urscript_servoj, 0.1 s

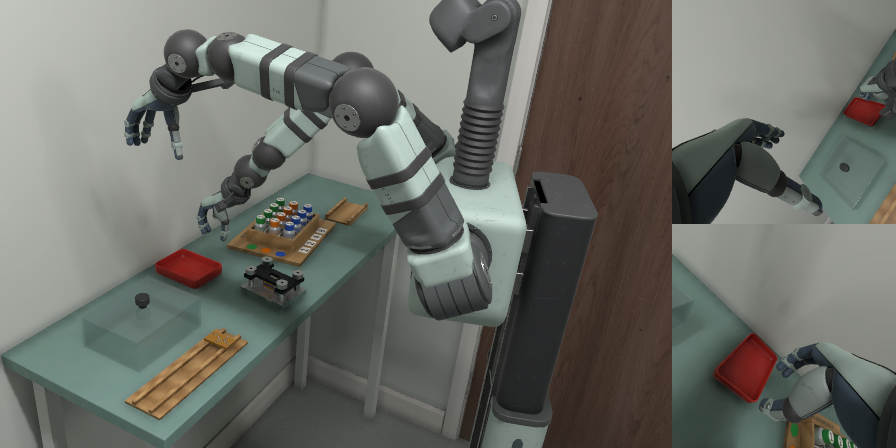R joints 138 -12 4 103 18 -4 35, 572 -199 127, 0 -1 -100, 88 -48 1, 40, tips 12 13 104, 20 66 105, 6 66 105, -9 33 55. L joints 153 4 28 69 13 -50 -24, 583 59 421, -1 0 -100, -86 50 0, 81, tips 13 10 103, 18 -89 104, 3 -89 105, -11 -90 102. Torso joints 750. Base. Camera 160 1061 825, 10 -89 -45, -99 -15 8
servoj([2.4006, -0.2048, 0.0665, 1.7913, 0.3146, -0.0774, 0.6069]) # right
rq_move(128) # right
set_thumb([0.012, 0.013, 0.104]) # right
set_index([0.020, 0.066, 0.105]) # right
set_middle([0.006, 0.066, 0.105]) # right
set_ring([-0.009, 0.033, 0.055]) # right
servoj([2.6743, 0.0644, 0.4833, 1.2055, 0.2217, -0.8809, -0.4194]) # left
rq_move(0) # left
set_thumb([0.013, 0.010, 0.103]) # left
set_index([0.018, -0.089, 0.104]) # left
set_middle([0.003, -0.089, 0.105]) # left
set_ring([-0.011, -0.090, 0.102]) # left
set_torso([0.750])
set_base([0.000, 0.000, 0.0000])

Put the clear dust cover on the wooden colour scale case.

servoj([2.3590, -0.2149, 0.2041, 1.6861, 0.4112, -0.1182, 0.5436]) # right
set_middle([0.005, 0.066, 0.105]) # right
set_ring([-0.009, 0.034, 0.055]) # right
servoj([2.6734, 0.0640, 0.4834, 1.2040, 0.2219, -0.8813, -0.4189]) # left
set_base([0.000, 0.000, 0.0004])
